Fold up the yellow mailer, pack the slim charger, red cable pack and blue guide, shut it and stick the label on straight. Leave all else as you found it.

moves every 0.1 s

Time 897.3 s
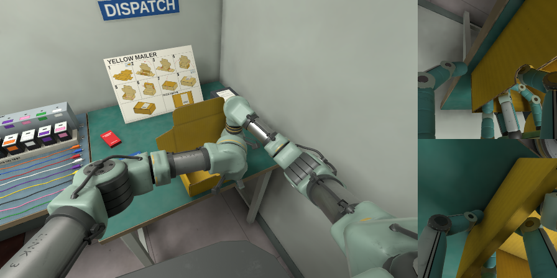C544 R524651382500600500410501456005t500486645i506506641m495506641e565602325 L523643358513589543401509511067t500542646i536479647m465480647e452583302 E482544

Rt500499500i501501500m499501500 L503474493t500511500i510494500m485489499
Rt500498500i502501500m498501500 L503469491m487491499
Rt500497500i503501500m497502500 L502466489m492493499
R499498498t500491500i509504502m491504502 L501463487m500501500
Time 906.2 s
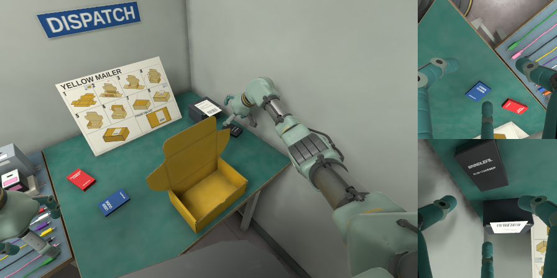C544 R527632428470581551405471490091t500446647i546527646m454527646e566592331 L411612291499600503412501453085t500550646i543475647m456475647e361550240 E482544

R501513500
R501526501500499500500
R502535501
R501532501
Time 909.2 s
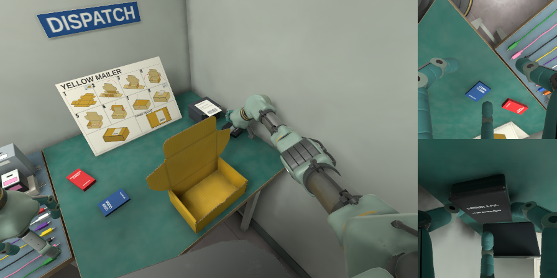C544 R527649428469581550405471489055t500460646i532523646m476514643e562595330 L412612290499600503412501453085t500550646i543475647m456475647e361550240 E482544

R501493498t500514497i485485495
R501483498t500514497i488484496
R501473498i490483496
R501460498
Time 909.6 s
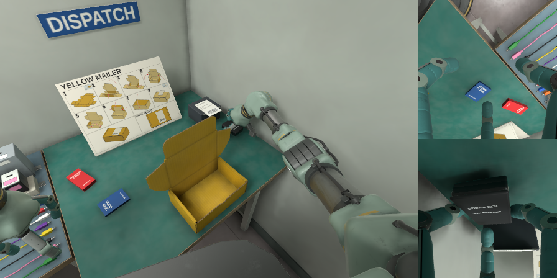C544 R527644428469581550405471489049t500461646i531524646m482510642e563595330 L412612290499600503412501453085t500550646i543475647m456475647e361550240 E482544

R500454498i490481496
R500463498
hold
R501491498
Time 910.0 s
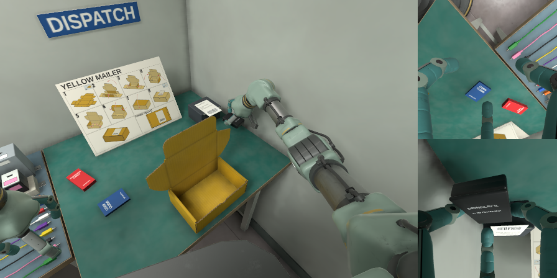C544 R527634428469581550405471489050t500461646i532523647m483510642e566592331 L412612290499600503412501453085t500550646i543475647m456475647e361550240 E482544

hold
hold
hold
R509494481500499500500i488481495m499501500
R518490463500497500500
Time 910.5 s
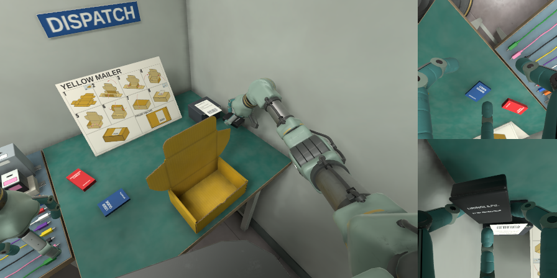C544 R528633426469581550405471489050t500461646i533523647m482510642e567593330 L412612290500600503412501453085t500550646i543475647m456475647e361550240 E482544

R527486446500496500500
R529484435500495500500
R527483429500494500500
R522484426500493500500
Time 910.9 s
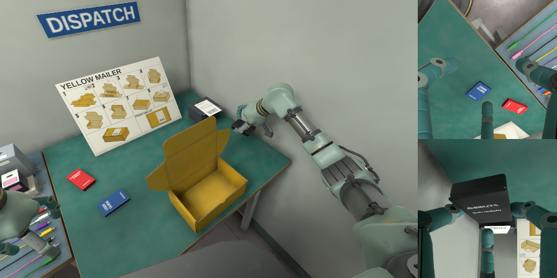C544 R536629407467581549406471484051t500461646i533522647m482511642e586600320 L411612290499600503412501453085t500550646i543475647m456475647e361550240 E482544

R516485427499493500500i489481494
R508487430499493500500
R501489433499493500500e538498471
R493492436499493500500
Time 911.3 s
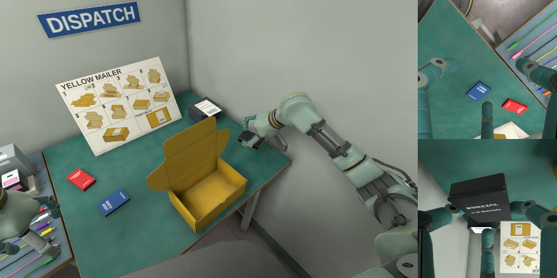C544 R539625386464581547407471477051t500461646i534521647m482511642e603600309 L411612291499600503412501453085t500550646i543475647m456475647e361550240 E482544

R484494438499494500500
R474496440500494500500
R461498440500494500500
R449499440500493500500e484514502
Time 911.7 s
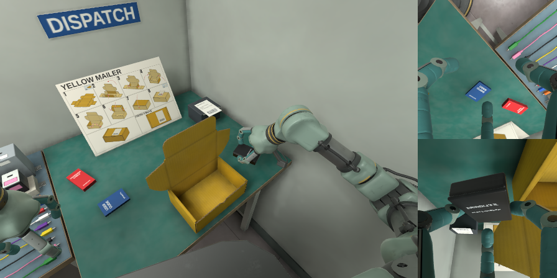C544 R531624367461581544409471471051t500461646i534521647m482511642e608601304 L411612291499600503412501453085t500550646i543475647m456475647e361550240 E482544

R439499439499493501500e470520510
R433498441499494501500e458523516
R435498446500494500500e452522519
R441498454500494500500
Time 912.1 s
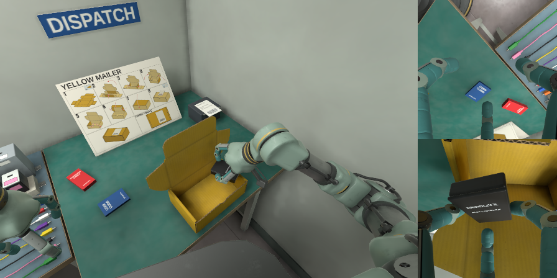C544 R513624351458581541411471466051t500461646i534521647m482511642e598607307 L411613291499600503412501453085t500550646i543475647m456475647e361550240 E482544

R453499465500494500500
R469502477500495500500
R483510487500496500500
R493525493
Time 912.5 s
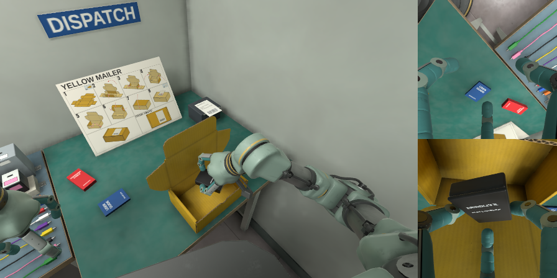C544 R501626342456581539413471461051t500461646i534521647m482511642e588611310 L412613291500600503412501453085t500550646i543475647m456475647e362550240 E482544

R498538497
R500547499e502528466
R501547499e502526467
R502539499
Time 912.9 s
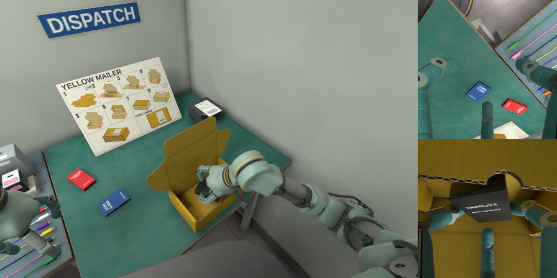C544 R500640342455581538413471460051t500461646i534521647m482511642e588619302 L411613291499600503412501453085t500550646i543475647m456475647e361550240 E482544

R501529499
R501520499
R501514499
R501508499
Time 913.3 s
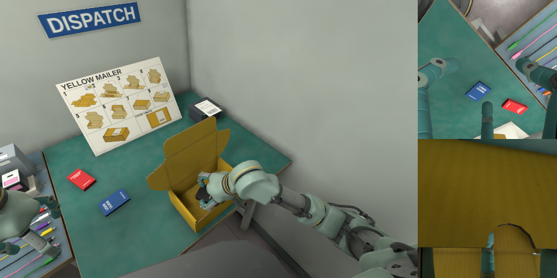C544 R500647342456581539413471460051t500461646i534521647m482511642e589622297 L411613291500600503412501453085t500550646i543475647m456475647e361550240 E482544

hold
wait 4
R501499500
hold
R501500501
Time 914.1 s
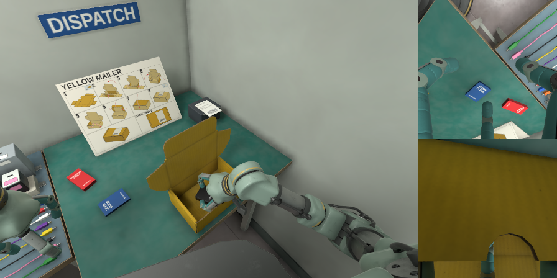C544 R500648342455581538413471460051t500461646i534521646m482511642e589623296 L411613291499600503412501453085t500550646i543475647m456475647e361550240 E482544

hold
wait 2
E506501
E527507
E558516
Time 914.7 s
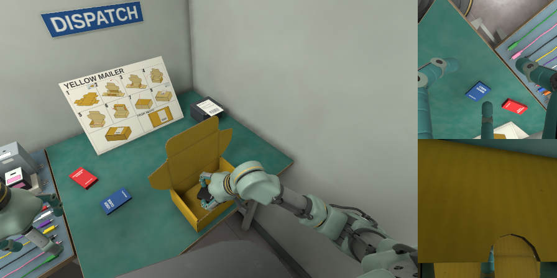C544 R503648343456581539412471463051t500461646i534521646m482511642e591622294 L413612293500600503411501455085t500550646i543475647m456475647e362550244 E484544

E587524
E601527
E592525
E563517
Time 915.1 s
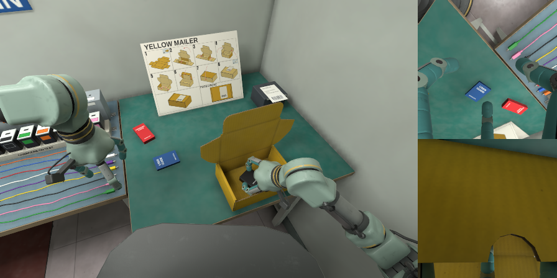C550 R543646336474581552404471497051t500461646i534521646m482511642e608620259 L442610322501600503400501490085t500550646i543475647m456475647e376548295 E505550

hold
R500499499
hold
hold
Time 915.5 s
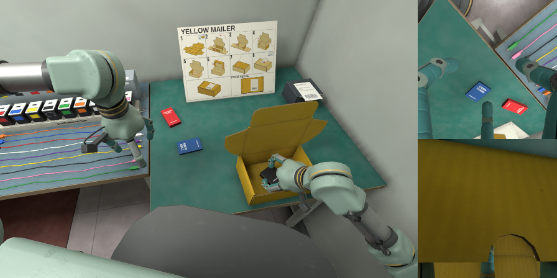C552 R555645331480581555405471508051t500461646i534521646m482511642e610620247 L453610329501600503400501502085t500550646i543475647m456475647e385547310 E511552

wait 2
R500499500t500511498i489488496 L503504513500487500500t500497500i497502500m503502500
R500498501t500504499i496494499 L505509528500473500500t500496500i495503500m505503500
Rt500499500i501500500 L508514541499462500500t500486498i483510497m517510497
R500495501t500498500i502500500m498501500 L508516546499457500500t500495499i494504499m506503499
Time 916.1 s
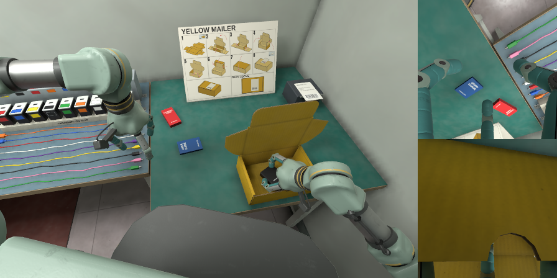C552 R555645331480581555405471508052t500460646i534522646m482511642e610620248 L454612336500600503402501481071t500545646i537478646m462478646e387548312 E511552

R500483500t500497500i503501500m497502500 L509516547500456499500t500502500i504498500m497498500
R500466499t500496500i503501500m496503501 L508516546500456499500t500507501
R500446499t500489500i510505500m481511503 L508516546500456499500
R500433499499500500500t500489500i510505500m478513504 L508515546500456500500
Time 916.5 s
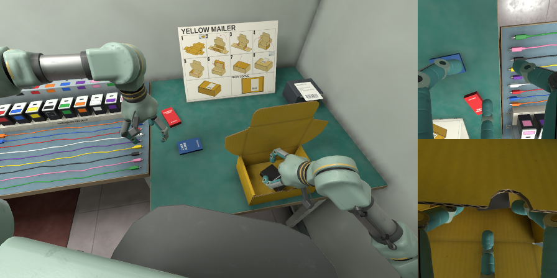C552 R555638331480581555405471508064t500454646i539524647m475515644e612617252 L456618351500600502422501438076t500547646i540477646m460477646e394549318 E511552

R501435498496501499500t500493500i507503500m480511503e514461548 L509516547500456500500
R503445495491503498500e514454550 L509516547500456500500
R511457488484505496500i501499500 L509516547501456500500
R521465479479507494500m497501500 L508515546501456499500
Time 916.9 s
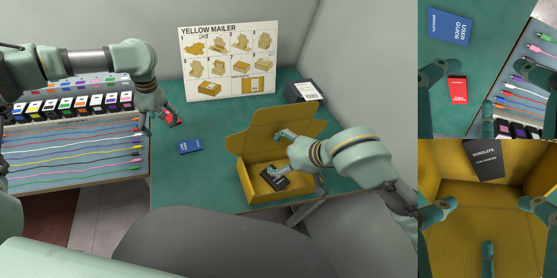C552 R556620330482585550404473512088t500447646i546527647m456525647e617603266 L459623366500600501459500409078t500547646i541477646m460477646e403550324 E511552

R534471467475509493500 L508515546501457499500
R545476457474509492500 L508515546500457499500
R555480446473510492500e541434484 L508515546500457500500
R560484440473509493500e540444469 L508515546500456500500
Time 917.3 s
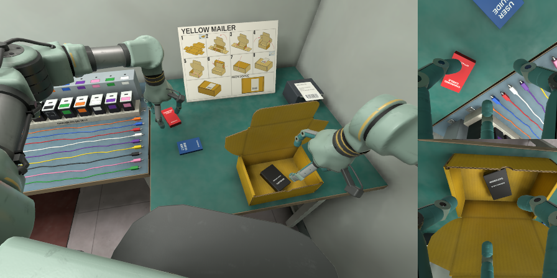C552 R568612318494596527404486526089t500447646i546526647m454526647e629580270 L462628380500600500505500400078t500547646i541477646m460477646e415553329 E511552

R555489444477508495500 L508515543500458500500
R544494454482506496500 L507513539501462500500
R528497471488504498500 L505509527501473500500
R514498484 L502504515
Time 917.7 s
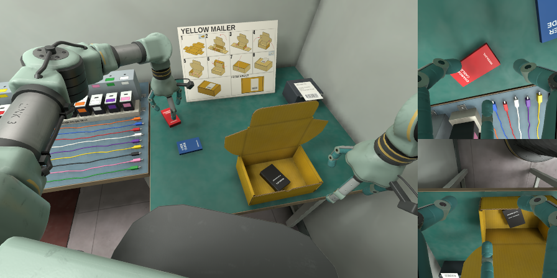C552 R583609303500600506406498535090t500447646i546526647m454526647e638569259 L463633393500600499546500411078t500547646i541477646m460477646e429557334 E511552

hold
hold
hold
hold
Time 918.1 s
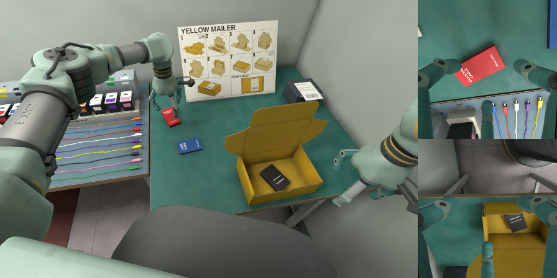C552 R585609301500600504407499536090t500447646i546526647m454526647e639568258 L464634395500600500551500414078t500547646i541477646m460477646e431557334 E511552

hold
hold
R499499500
R498499500 L499498499
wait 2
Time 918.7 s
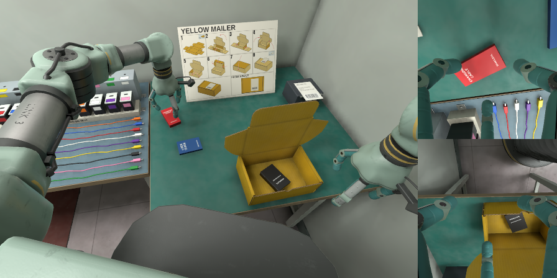C552 R585610301500600504407499536090t500447646i546526647m454526647e639568258 L464633395500600500550500414078t500547646i541477646m460477646e431557334 E511552

L499499499
hold
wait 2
L499513499
L498526499
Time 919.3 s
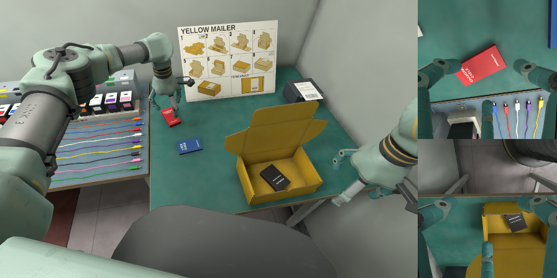C552 R585610301500600504407499536090t500447646i546526647m454526647e639568258 L464634395500600500550500414078t500547646i541477646m460477646e431558334 E511552

L498535499
L498533499
L499527499
L499521498
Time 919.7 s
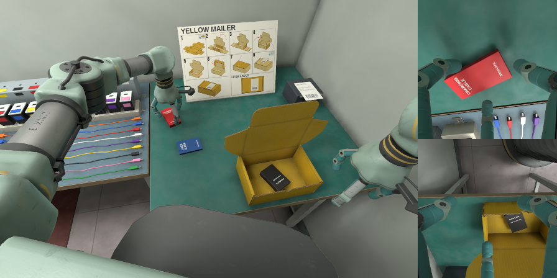C552 R585610301500600504407499536090t500447646i546526647m454526647e639568258 L463645396500600500550500414078t500547646i541477646m460477646e434565334 E511552

L500514498
L499508498
hold
hold
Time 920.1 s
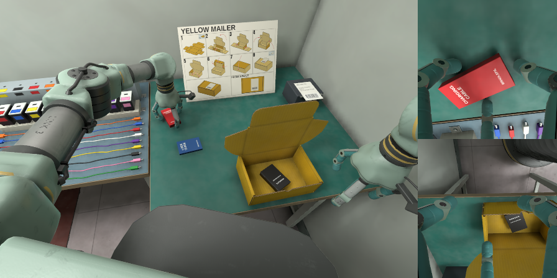C552 R585610301500600504407499536090t500447646i546526647m454526647e639568258 L463649396500600500550500414078t500547646i541477646m460477646e436568334 E511552

hold
hold
Lt500492500i493504500m507504500
Lt500488500i490506500m510506500
Lt500488500i490506500m510506500
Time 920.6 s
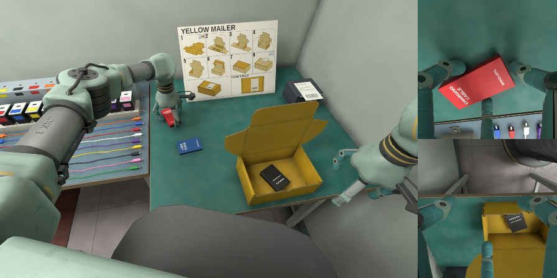C552 R585610301500600504407499536090t500447646i546526647m454526647e639568258 L463649396500600500550500414066t500541646i536479646m465479646e436568334 E511552

Lt500488500i490506500m510506500
Lt500495500i496502500m504502500
Lt500498499i496502499m505503499
Lt500495498i491505497m510505497
Lt500492497i487507496m513507495
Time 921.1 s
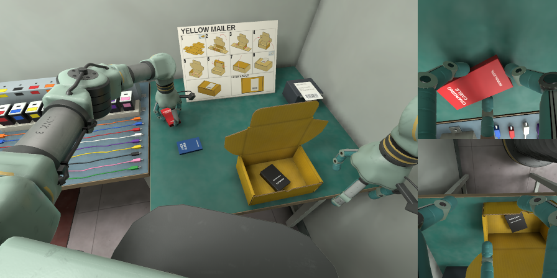C552 R585610301500600504407499536090t500447646i546526647m454526647e639568258 L463649396500600500550500414054t500534646i531483646m469483647e436568334 E511552

Li488506496
Lm511506496
hold
hold
Li488505497
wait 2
L499496498
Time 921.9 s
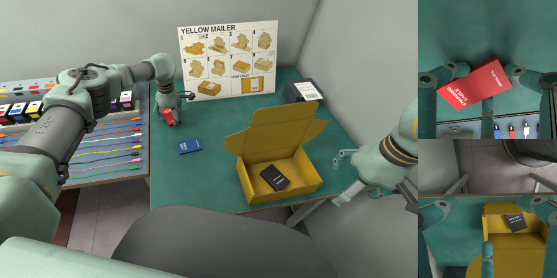C552 R585610301500600504407499536090t500447646i546526647m454526647e639568258 L463649396500600500550500414053t500534646i531483646m470483646e436568334 E511552

L499490498
L499479498
L499467498
L499456498m512505496
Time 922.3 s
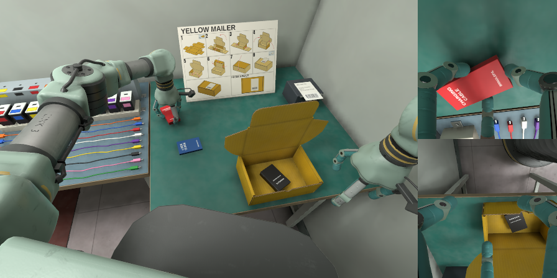C552 R585610301500600504407499536090t500447646i546526647m454526647e639568258 L463645395500600500550500414053t500534646i531483646m470483646e434565334 E511552

L500458498
L499470498
hold
hold
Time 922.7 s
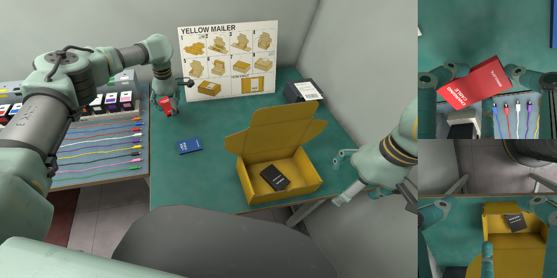C552 R585610301500600504407499536090t500447646i546526647m454526647e639568258 L463634396500600500550500414053t500534646i531483646m470483646e431559334 E511552

hold
hold
L504496481500504500500e489491498
L509493462500508500500
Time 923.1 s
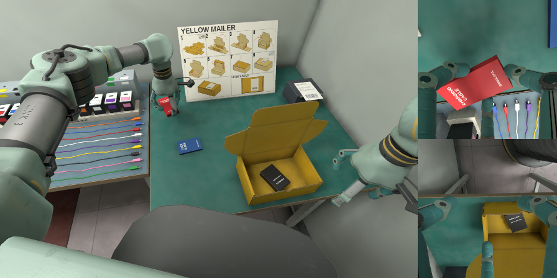C552 R585610301500600503407499536090t500447646i546526647m454526647e639568258 L464634393500600500549500413053t500534646i531483646m470483646e430558334 E511552

L512491445500511500500
R499499498 L516490432500514500500
L520489424500517499500
L525488420499519499500
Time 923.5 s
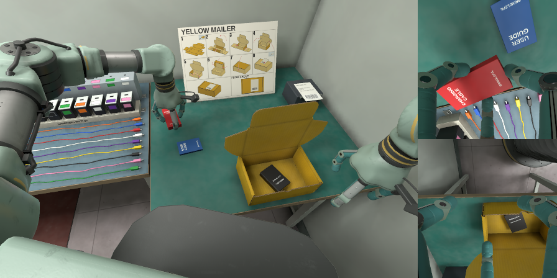C552 R585610301500600504407499536090t500447646i546526647m454526647e639568258 L469632374500600501535501406053t500534646i531483646m470483646e418553331 E511552

L528488420499520500500i487504496m512504497
L530488423499520500500
L530489427499520500500
L530489432499520500500
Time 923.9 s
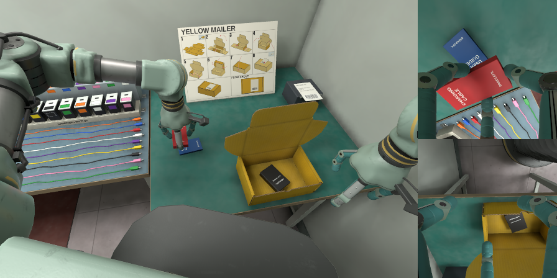C552 R585610302500600504407499536090t500447646i546526647m454526647e639568258 L479628350500600501514501401053t500533646i530482646m470482646e414549330 E511552

L530491436499520500500
L530491440500520500500
L529492444500520500500
L529494448500521500500
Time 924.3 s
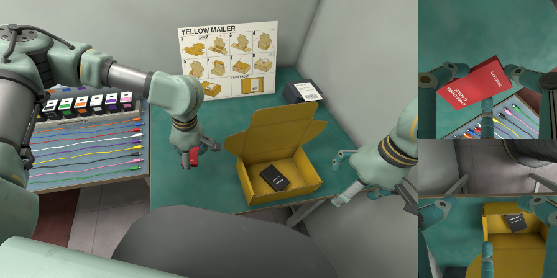C552 R585610302500600504407499536090t500447646i546526647m454526647e639568258 L488626332500600501492501400053t500533646i530482646m470482646e420546332 E511552

L528495452499521500500
L528496456499520500500
L530497461499520500500
L542498471500520500500
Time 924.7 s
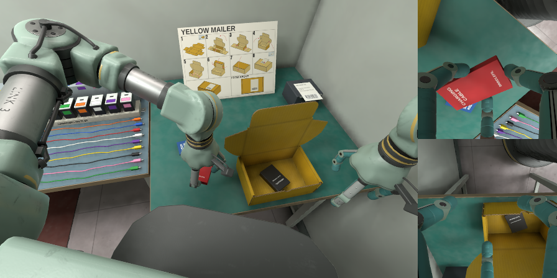C552 R585610302500600504407499536090t500447646i546526647m454526647e639568258 L498625319500600500471500404053t500533646i530482646m470482646e431545335 E511552

L556499482500520500500e562508507
L574499494500520499500
L586499503499520499500
L593498511500520499500
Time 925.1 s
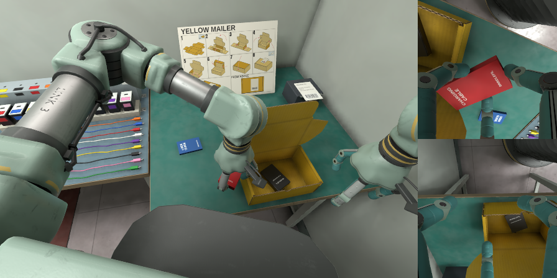C552 R585610302500600504407499536090t500447646i546526647m454526647e638568258 L520625317500600500450500413053t500533646i530482646m470482646e452547337 E511552

L593498515500520499500
L585498516500520499500e574517484
L571499516500520499500e561518483
L550501512500517499500e545520485
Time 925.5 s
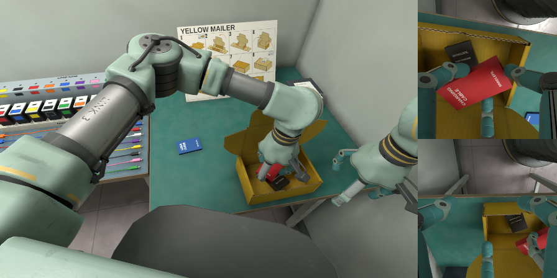C552 R584610302500600504407499536090t500447646i546526647m454526647e638568259 L544624322500600499435499424053t500533646i530482646m470482646e476550333 E511552

L529505508501514499500
L513517504501509499500t500494498m513504496
L504530502
L500538500
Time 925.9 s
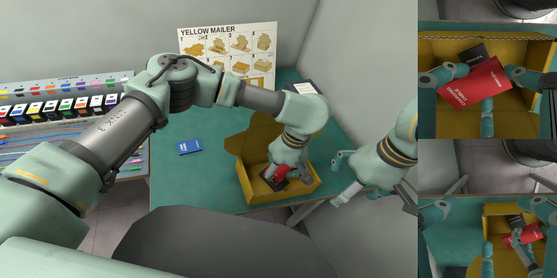C552 R584611302500600504407499536090t500447646i546526647m454526647e638569259 L552632324500600500426500433053t500533646i530482646m470482646e483558330 E511552

L499537500
L499531499
L499524499
L499516499
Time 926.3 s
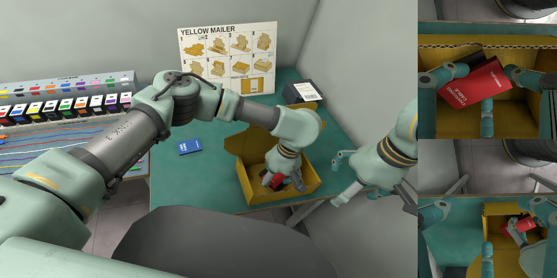C552 R584611302500600504407499536090t500447646i546526647m454526647e638569258 L552642324500600500426500433053t500533645i530482646m470482646e483566328 E511552

L499510499
L499505499
hold
hold
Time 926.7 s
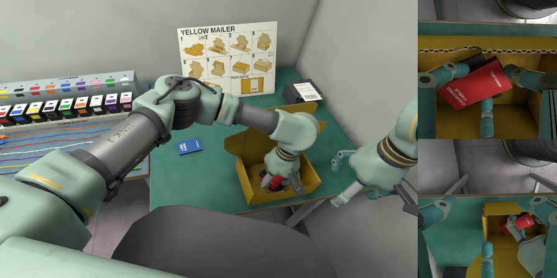C552 R584611302500600504407499536090t500447646i546526647m454526647e638569258 L552644324500600500426500433053t500533645i530482646m470482646e484568328 E511552

hold
hold
hold
L498498499
hold
Lt500495499i487505496
L498499500
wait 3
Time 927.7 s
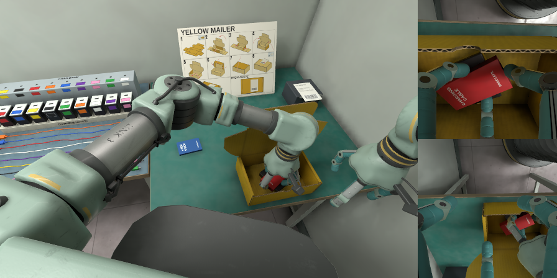C552 R584611302500600504407499536090t500447646i546526647m454526647e638569259 L552644324500600500426500433053t500533646i530482646m470482646e483568328 E511552

R504498495 Lt500496499i489504497m511504497
R509498492 Lt500498500i496501499m504501499
R514498488 Lt500501500i501500500m499500500
R516498487 L499495499t500502500i502499500m498499500
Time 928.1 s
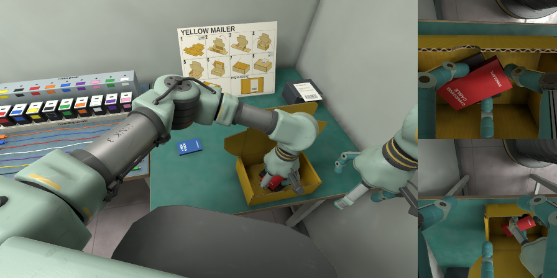C552 R587611300500600504407499536090t500447646i546526647m454526647e639568255 L552644324500600500426500433055t500534646i532482646m469481646e483568328 E511552

R516499487 L499482499t500503500i502498500m498498500
R515499488 L499466499t500504500i503498500m497498500
R510498491 L499449499t500512500i509495500m491495500
R506498494 L496441498t500514500i511494500m489494500
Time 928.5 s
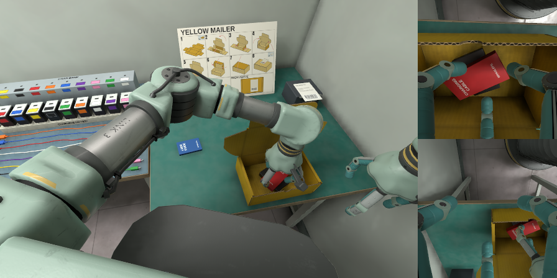C552 R592611296500600504407499536090t500447646i546526647m454526647e642567248 L552637324500600500426500433065t500540646i536479646m465479646e483562329 E511552

L485446496500503500500t500512500
L469457492500506500500m494497500
L445467488500509500500
L424474485500510500500e433481517
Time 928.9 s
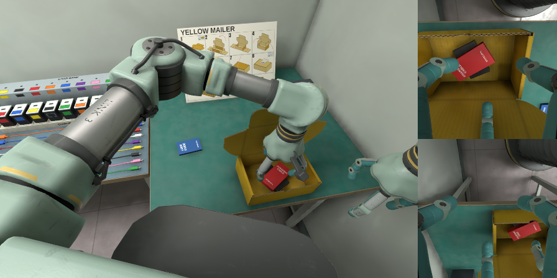C552 R592611296500600504407499536090t500447646i546526647m454526647e642567247 L545622322501600500422501437086t500551646i544475646m456474646e475550333 E511552

L409478486500510501500e420484515
L405483490500510501500
L415488501500510501500
L431493514499510501500
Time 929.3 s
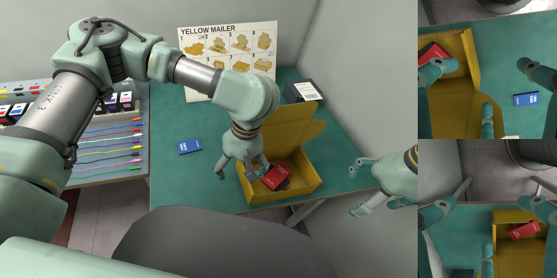C552 R593610296500600504407499536090t500447646i546526647m454526647e643566247 L518615319501600501416501446087t500552646i544474646m455474646e450545337 E511552

L447500528499511501500
L458506539499510501500
L461514547500510500500e456525493
L461520554500510500500e460529492
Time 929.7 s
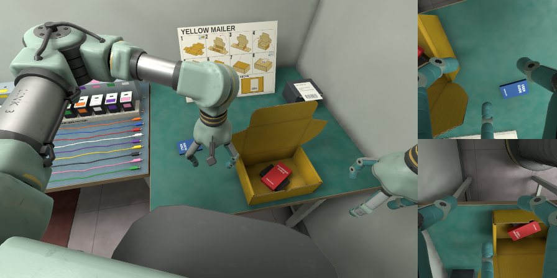C552 R593610296500600504407499536090t500447646i546526647m454526647e643566247 L503616330500600500410500455087t500552646i544474646m455474646e433548336 E511552

L458527558500510500500e461535490
L456532562501510500500
L454538566501510500500
L454541566501510500500
